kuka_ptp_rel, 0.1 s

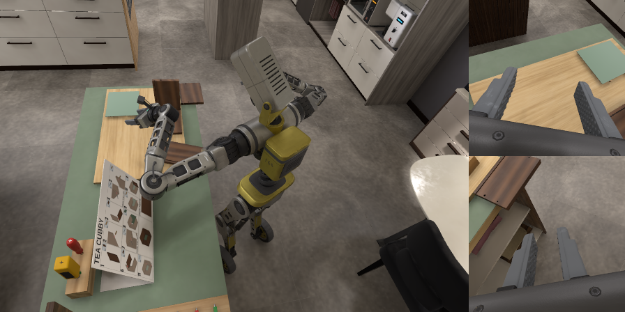R joints 31 66 -22 129 51 -72 -143, 480 -276 1075, 73 13 -67, 17 -99 0, 24. L joints 55 91 -37 136 -133 81 70, 435 405 1185, 78 37 -50, 42 -91 -1, 66. Torso joints 463. Base. Camera -441 701 2019, 43 -47 -77, -64 -76 11

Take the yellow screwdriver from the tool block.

R: PTP_REL {A1 0.04, A2 -0.02, A3 -0.01, A4 0.06, A5 -0.01, A6 -0.07, A7 0.04}
L: PTP_REL {A1 -0.14, A2 1.40, A3 -0.17, A4 -0.13, A5 0.33, A6 -0.81, A7 0.40}
